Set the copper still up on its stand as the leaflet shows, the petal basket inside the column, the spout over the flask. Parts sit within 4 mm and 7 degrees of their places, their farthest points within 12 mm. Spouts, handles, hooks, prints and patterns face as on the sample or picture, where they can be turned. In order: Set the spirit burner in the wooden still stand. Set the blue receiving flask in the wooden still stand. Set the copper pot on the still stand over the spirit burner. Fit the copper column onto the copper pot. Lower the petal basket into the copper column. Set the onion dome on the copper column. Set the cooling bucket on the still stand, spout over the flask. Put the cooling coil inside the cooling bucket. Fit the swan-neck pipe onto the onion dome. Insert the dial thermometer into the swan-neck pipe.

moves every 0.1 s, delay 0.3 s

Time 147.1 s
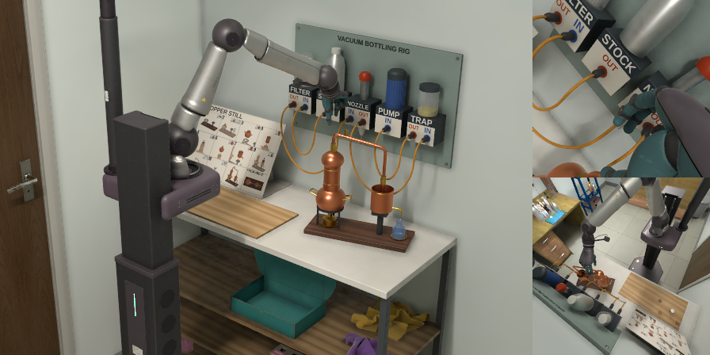C523 R553737918509598517525481595048t515515624i523578625m506578626r490540566l479539560e472651854

R438519532497489497500
R439520532497489497500
R439521531497489497500
R439521530498489496500
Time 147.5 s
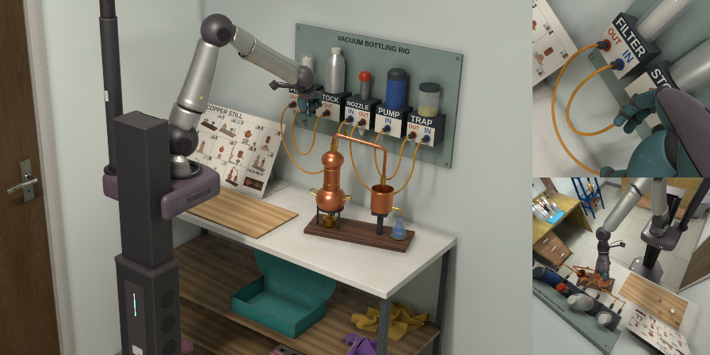C523 R535742928510598515515484598048t515515624i523578625m506578625r490540566l479539560e466649854

R439522530498489496500
R439523530498490496500e499501507
R440523530498490496500
R440524530498490496500
